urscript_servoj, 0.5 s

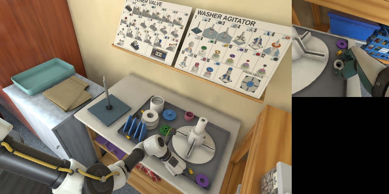R joints -10 46 59 5 -60 139, 222 -738 23, 30 -25 -92, -65 -76 0, 21, tips 15 20 125, 15 69 126, 6 44 74, -10 40 66, -22 39 59. Torso joints 426. Base. Camera -150 -572 820, 73 4 -68, 8 -100 3
servoj([-0.1731, 0.8025, 1.0261, 0.0900, -1.0468, 2.4230])
rq_move(199)
set_thumb([0.015, 0.020, 0.125])
set_index([0.015, 0.069, 0.126])
set_middle([0.006, 0.044, 0.074])
set_ring([-0.010, 0.040, 0.066])
set_little([-0.022, 0.039, 0.059])
set_torso([0.426])
set_base([0.000, 0.000, 0.0000])

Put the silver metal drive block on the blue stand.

servoj([-0.2008, 0.8234, 1.0704, 0.1131, -1.0711, 2.4338])
rq_move(245)
set_thumb([0.017, 0.037, 0.120])
set_index([0.017, 0.053, 0.121])
set_middle([0.007, 0.044, 0.068])
set_ring([-0.010, 0.040, 0.061])
set_little([-0.020, 0.039, 0.056])
set_base([0.000, 0.000, 0.0001])
